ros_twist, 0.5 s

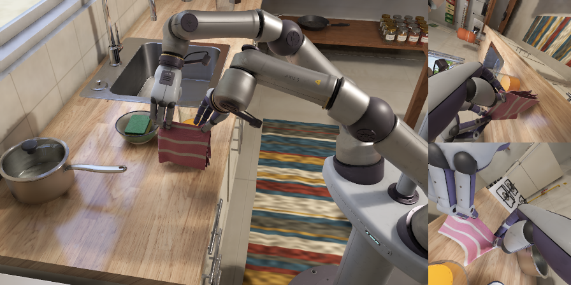R 620 -285 158, 16 -7 -99, 49 87 2, 0, tips 16 42 137, 23 57 139, 6 58 139, -12 52 134. L 527 -231 158, 39 -28 -88, 53 85 -3, 0, tips 17 -47 137, 23 -62 137, 6 -58 140, -12 -53 134. Camera 814 556 781, -29 -72 -63, -93 37 0

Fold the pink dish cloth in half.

right_twist: {linear: {x: 0.037, y: 0.065, z: -0.035}, angular: {x: 0.00, y: -0.01, z: 0.00}}
right_gripper: {position: 0.000}
right_thumb: {thumb_x: 0.000, thumb_y: 0.000, thumb_z: 0.000}
right_index: {index_x: 0.000, index_y: 0.000, index_z: 0.000}
right_middle: {middle_x: 0.000, middle_y: 0.000, middle_z: 0.000}
right_ring: {ring_x: 0.000, ring_y: 0.000, ring_z: 0.000}
left_twist: {linear: {x: 0.037, y: 0.065, z: -0.034}, angular: {x: -0.02, y: -0.01, z: 0.00}}
left_gripper: {position: 0.000}
left_thumb: {thumb_x: 0.000, thumb_y: 0.000, thumb_z: 0.000}
left_index: {index_x: 0.000, index_y: 0.000, index_z: 0.000}
left_middle: {middle_x: 0.000, middle_y: 0.000, middle_z: 0.000}
left_ring: {ring_x: 0.000, ring_y: 0.000, ring_z: 0.000}
